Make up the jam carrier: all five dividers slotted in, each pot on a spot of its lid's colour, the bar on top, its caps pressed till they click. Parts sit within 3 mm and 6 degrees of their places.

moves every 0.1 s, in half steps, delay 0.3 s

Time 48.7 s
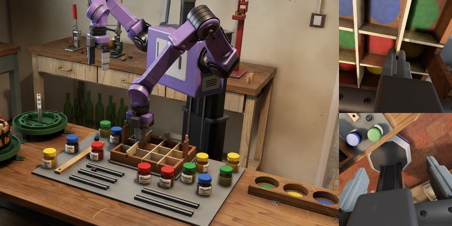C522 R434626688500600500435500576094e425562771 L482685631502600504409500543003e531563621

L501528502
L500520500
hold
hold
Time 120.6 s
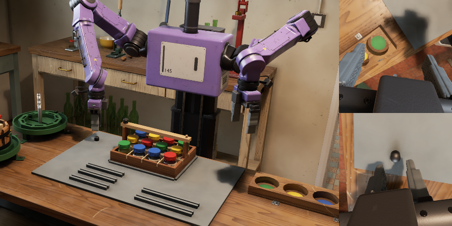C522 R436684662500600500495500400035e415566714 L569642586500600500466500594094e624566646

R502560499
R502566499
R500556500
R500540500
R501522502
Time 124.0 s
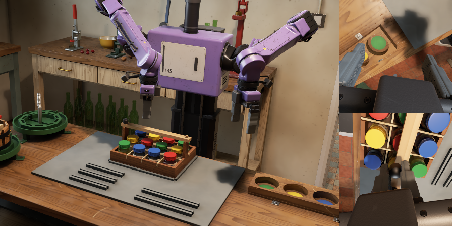C522 R493657630499600501495501400019e450560685 L569642586500600500466500594094e624566646

R623512429
R606510439e580566454
R571508458e552550469
R540504477e526532481
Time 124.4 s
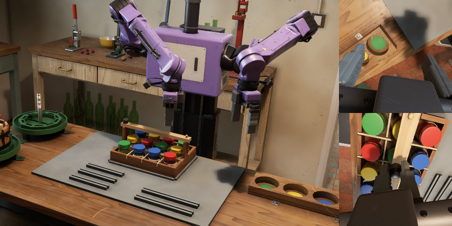C522 R511658620500600501495501400019e462566677 L569642586500600500466500594094e624566646

hold
hold
R499500498
hold
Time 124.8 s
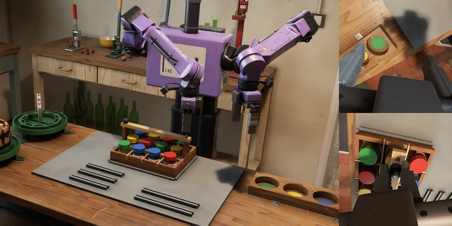C522 R525660612500600500496500400019e472574671 L569642586500600500466500594094e624566646

hold
hold
R497500499
hold
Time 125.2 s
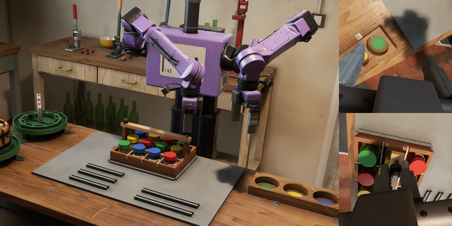C522 R525660612500600500495500400019e473575671 L569642586500600500466500594094e624566646

R497500499
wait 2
R500512500500484500500
R500522500500468500500
R500528500500456500500
R500526500500450500500
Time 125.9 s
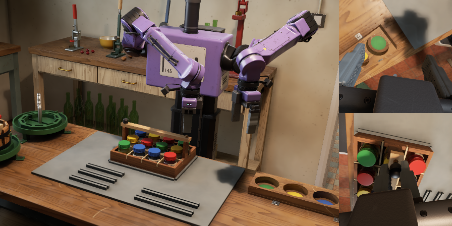C522 R525660612500600500496500400019e472575670 L569642586500600500466500594094e624566646

R500520500500448500500
R498514501500450500500
R498508501500462500500
hold
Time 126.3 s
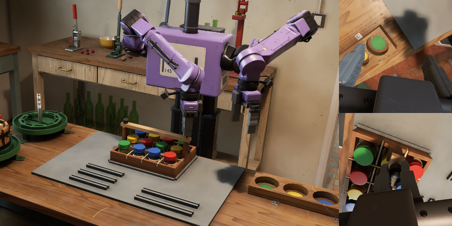C522 R525663612500600500514500401019e472577669 L569642586500600500466500594094e624566646

hold
hold
R500500500
hold
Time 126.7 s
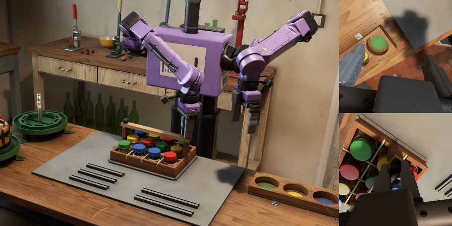C522 R525665612500600500535500406019e471579668 L569642586500600500466500594094e624566646

R500500500500500500510
R500500500500500500507
hold
hold
R500496500
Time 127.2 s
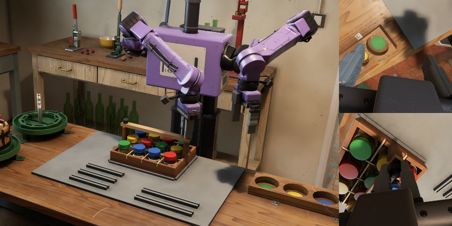C522 R525665612500600500536500407029e471579668 L569642586500600500466500594094e624566646

R500480500
R500466500
R498468501
R499482503
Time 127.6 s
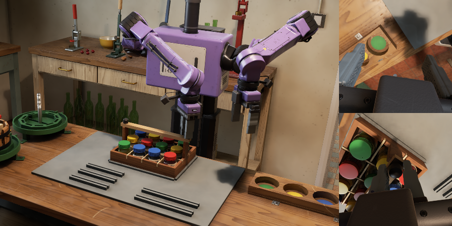C522 R525665612500600500536500407026e471579668 L569642586500600500466500594094e624566646

hold
hold
R500500500
R500500500500500500474
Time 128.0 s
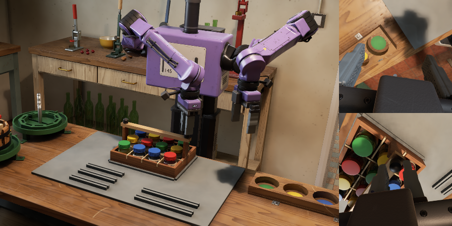C522 R525661612500600500536500407026e471577669 L569642586500600500466500594094e624566646

hold
hold
hold
R500508500
R500524500
